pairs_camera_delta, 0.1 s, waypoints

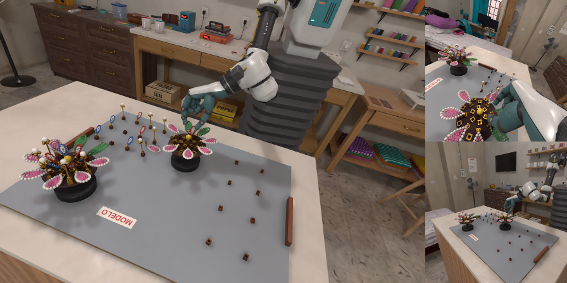R -60 -54 620, -34 89 30, -91 -39 13, 11, tips 15 28 124, 15 66 126, 6 43 74, -10 40 66, -22 39 59. Base. Camera 475, 16 -78 -60

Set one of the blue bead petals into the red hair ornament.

position x=-29 y=-20 z=-9 rotation rx=+0.4 ry=+0.1 rz=-0.3 grip=+2 thumb thumb_x=+0 thumb_y=-2 thumb_z=+0 index index_x=-1 index_y=+1 index_z=+0 middle middle_x=+0 middle_y=+0 middle_z=+0 ring ring_x=+0 ring_y=+1 ring_z=+0 little little_x=+0 little_y=+0 little_z=+0 | base forward=+0 left=+0 turn_left=+0.0
